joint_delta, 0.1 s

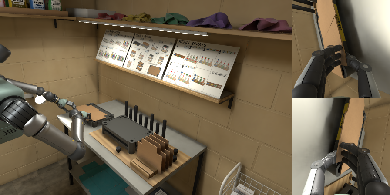R joints 34 18 -55 100 -15 -54 55, 638 72 839, 72 41 -57, 52 24 82, 2, tips 0 -13 146, 23 7 146, 0 7 146, -23 7 146. L joints 73 67 -99 93 -14 8 76, 664 286 838, 61 -54 -58, -45 36 -81, 2, tips 0 13 146, 23 -7 146, 0 -7 146, -23 -7 146. Torso joints 675. Base. Camera -231 -1133 1619, 75 54 -37, 60 -80 6

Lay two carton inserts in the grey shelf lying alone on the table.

R499494511495478495508498t500505498i500499499m500498499r500499499 L505497499496486502502498t500496498i500502499m500502499r500502499 B500500500
